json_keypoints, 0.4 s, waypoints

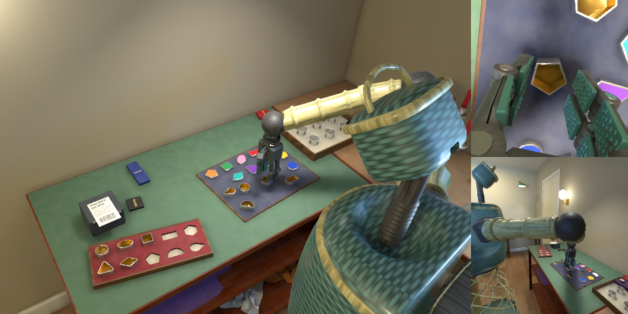R 664 -351 69, 0 1 -100, 100 -5 0, 47. Camera -117 576 1156, 55 -53 -65, -67 -75 4
{"arm": {"points": [664.0, -351.9, 189.4, 630.3, -349.4, 69.6, 696.8, -352.9, 69.3]}}

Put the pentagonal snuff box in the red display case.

{"arm": {"points": [664.3, -353.1, 159.5, 630.5, -350.6, 39.7, 697.0, -354.2, 39.4]}}
